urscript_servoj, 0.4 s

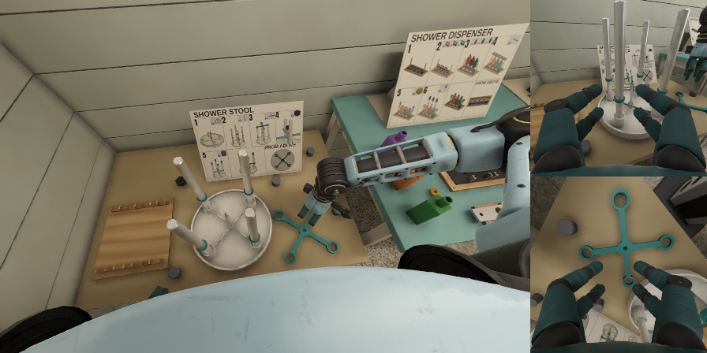R joints 85 55 -125 127 -118 62 128, 312 -196 145, -1 -1 -100, -67 75 0, 40, tips 19 -28 131, 19 28 131, -19 28 131, -19 -28 131. L joints 2 64 -119 116 -108 -98 -147, 140 202 212, 95 -30 -9, -30 -95 -1, 43, tips 19 30 131, 19 -30 131, -19 -30 131, -19 30 131. Torso joints 739. Base. Camera 117 -10 750, 50 -8 -87, -15 -99 0
servoj([1.4787, 0.9594, -2.1824, 2.2111, -2.0618, 1.0834, 2.2346]) # right
rq_move(164) # right
set_thumb([0.019, -0.028, 0.131]) # right
set_index([0.019, 0.028, 0.131]) # right
set_middle([-0.019, 0.028, 0.131]) # right
set_ring([-0.019, -0.028, 0.131]) # right
servoj([0.0404, 1.1253, -2.0824, 2.0282, -1.8830, -1.7055, -2.5633]) # left
rq_move(156) # left
set_thumb([0.019, 0.030, 0.131]) # left
set_index([0.019, -0.030, 0.131]) # left
set_middle([-0.019, -0.030, 0.131]) # left
set_ring([-0.019, 0.030, 0.131]) # left
set_torso([0.739])
set_base([0.000, 0.000, 0.0000])

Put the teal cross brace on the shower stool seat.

servoj([1.2247, 0.8604, -2.1718, 2.0516, -2.2809, 0.9802, 2.2088]) # right
rq_move(159) # right
set_thumb([0.019, -0.029, 0.131]) # right
set_index([0.019, 0.029, 0.132]) # right
set_middle([-0.019, 0.029, 0.132]) # right
set_ring([-0.019, -0.029, 0.132]) # right
servoj([0.0083, 1.0859, -2.0760, 2.0069, -1.8672, -1.7518, -2.5783]) # left
rq_move(155) # left
set_ring([-0.019, 0.031, 0.131]) # left
set_torso([0.740])
set_base([0.000, 0.000, 0.0003])
